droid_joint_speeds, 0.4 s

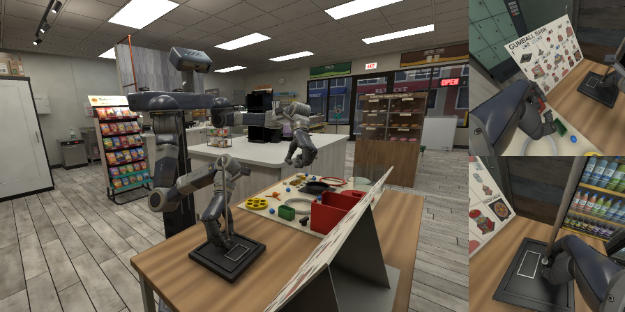R joints 54 27 -58 102 -21 -107 109, 470 -396 942, 42 -11 -90, -27 -96 -1, 8, tips 16 35 124, 24 58 126, 7 58 126, -10 43 56, -22 42 51. L joints 3 89 -79 52 100 -60 13, 585 -134 1103, -29 -30 -91, -76 65 3, 13, tips 17 -27 106, 18 -67 107, 6 -44 74, -10 -40 66, -21 -39 60. Torso joints 632. Base. Camera 770 -852 1314, -49 84 -22, 87 49 -4

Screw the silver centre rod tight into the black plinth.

[-0.05, 0.03, 0.02, -0.03, 0.00, -0.06, 0.07, 1.00, -0.003, 0.001, 0.001, 0.000, 0.000, 0.000, -0.001, 0.003, 0.000, 0.000, 0.000, 0.000, 0.000, 0.000, 0.000, 0.00, 0.00, 0.00, 0.00, 0.00, 0.00, 0.00, 0.86, 0.000, 0.000, 0.000, 0.000, 0.000, 0.000, 0.000, 0.000, 0.000, 0.000, 0.000, 0.000, 0.000, 0.000, 0.000, 0.000, 0.000, 0.000, 0.000]
